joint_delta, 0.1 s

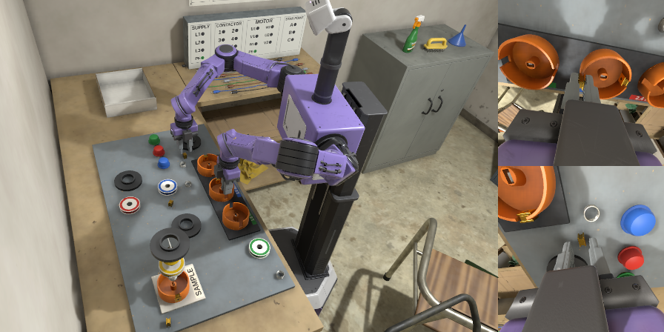R joints 93 44 82 102 -58 -101 -15, 499 -162 61, -1 0 -100, 97 24 -1, 28. L joints 134 29 48 126 -48 -67 104, 379 100 88, 1 0 -100, 19 -98 0, 11. Torso joints 746. Base. Camera 594 1008 1078, -22 -70 -68, -97 22 9

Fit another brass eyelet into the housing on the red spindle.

R490499499496486510470500 L500500500500500500500489 B500500500
